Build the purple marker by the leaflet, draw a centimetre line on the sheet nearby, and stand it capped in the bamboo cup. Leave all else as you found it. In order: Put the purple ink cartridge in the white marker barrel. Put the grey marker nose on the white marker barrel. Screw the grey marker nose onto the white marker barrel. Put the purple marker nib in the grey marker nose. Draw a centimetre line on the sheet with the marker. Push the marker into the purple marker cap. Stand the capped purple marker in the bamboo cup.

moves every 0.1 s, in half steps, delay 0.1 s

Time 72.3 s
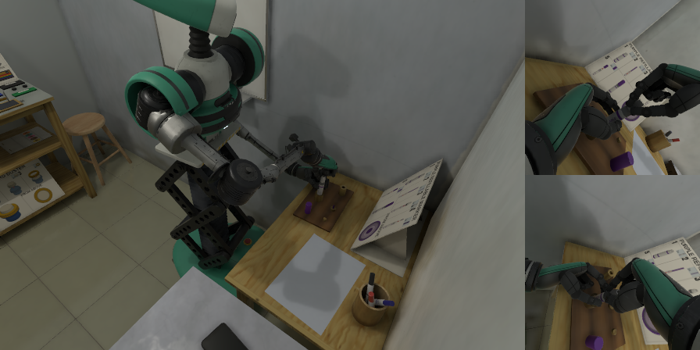C542 R559698470506600504589493544000t519537622i517551624m506545569r490542562l478541556e485633390 L561709470525500403403500475015t516471624i524441626m507441625r490457556l478458551e461669540

Rt498488502i498511502
hold
R500500497t494494501i503505501
Rt489500500i509500500
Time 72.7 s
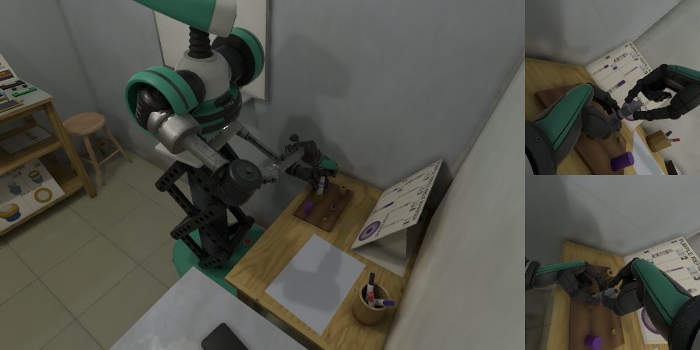C542 R560698469506600503590493544013t516525624i516561626m506545569r490542562l478541556e485633390 L561709470525500403403500475015t515471624i524442625m507441625r490457556l478458551e461669541

Rt486505500i512495500
Rt489507500i511494500
Rt497508500i504493499
Rt504509499i497491498
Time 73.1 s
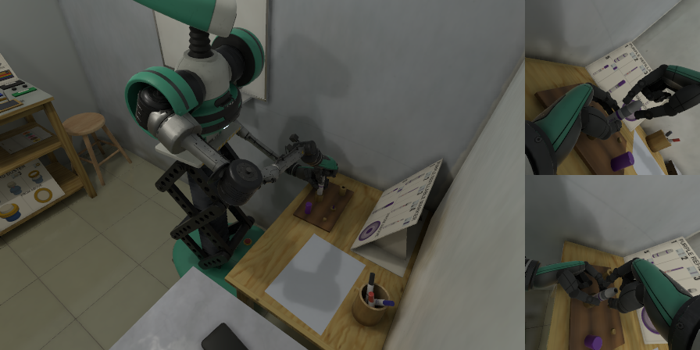C542 R560698469506600503590493544004t502531624i530555626m506545569r490542562l478541556e485633390 L561709470525500403403500475015t515471624i524442625m507441625r490457556l478458551e461669541

Rt508510499i493489497
Rt509506499i495492498
Ri496494498
Rt508505499
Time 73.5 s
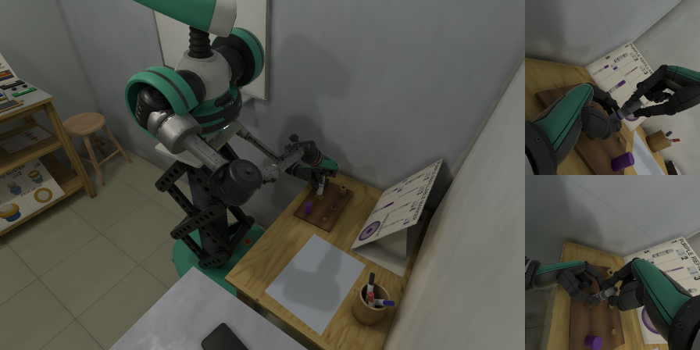C542 R560698469506600503590493544000t506533624i526551626m506545569r490542562l478541556e485633390 L561709470525500403403500475015t515471624i524441625m507441625r490457556l478458551e461669541

Rt508506498i495495497
Rt509507498
Rt509507498i495495497
Rt510508498i496494497
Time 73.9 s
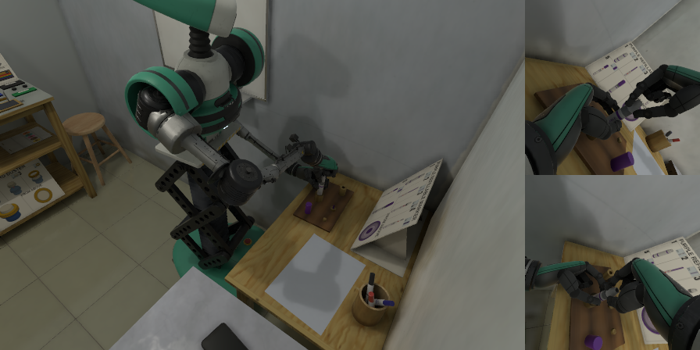C542 R560698469506600504589493544002t510531624i521553625m506545569r490542562l478541556e485633390 L561709470525500403403500475015t515471624i524441626m507441625r490457556l478458551e461669541

Rt509508498i497494498
Ri498494498
Rt500495500i498505501
Rt498491501i498509501
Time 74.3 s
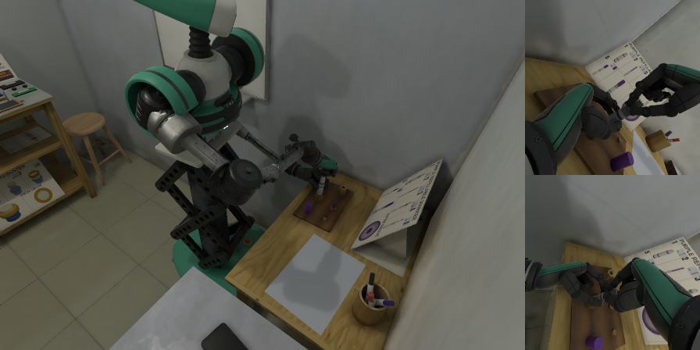C542 R559698470506600504589493544000t519535623i517552625m506545569r490542562l478541556e485633390 L561709470525500403403500475015t515471624i524441626m507441625r490457556l478458551e461669540

Rt498489501i498510501
R500500497t496494501i501506501
Rt492498500i507501500
Rt488503500i512497500
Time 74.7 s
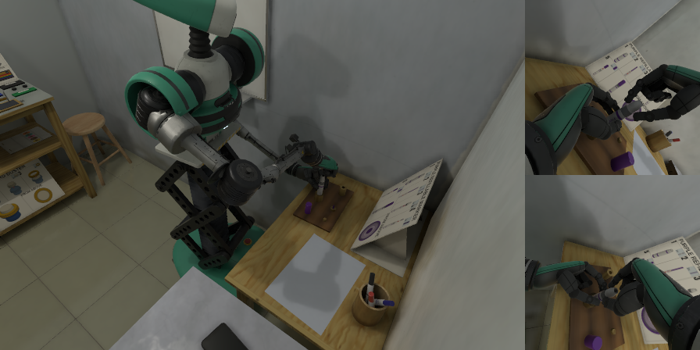C542 R560698469506600503590493544013t514525625i518561626m506545569r490542562l478541556e485633390 L561709470525500403403500475015t515471624i524442625m507441625r490457556l478458551e461669541

Rt488507500i512494500
R500500500t493508500i506493500
Rt500509500i499492499
Rt507510499i494490497
